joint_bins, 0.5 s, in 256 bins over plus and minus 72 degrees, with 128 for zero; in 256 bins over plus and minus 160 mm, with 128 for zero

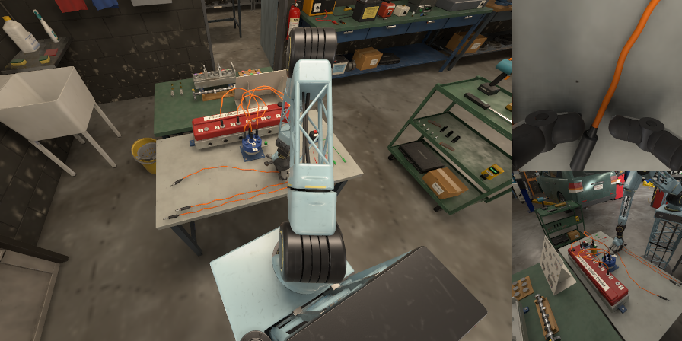R joints 29 54 -1 118 -138 -4 120, 562 -266 8, 10 -1 -99, 98 -18 11, 21, tips 0 -23 158, 30 125 157, 0 21 160, -30 125 157. Torso joints 632. Base. Camera 6 170 974, 53 -27 -81, -45 -89 0

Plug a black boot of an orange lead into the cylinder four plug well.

121 126 121 128 129 123 130 35 128 128 128 128 128 128 128 128 128 128 128 128 128 128 128 128
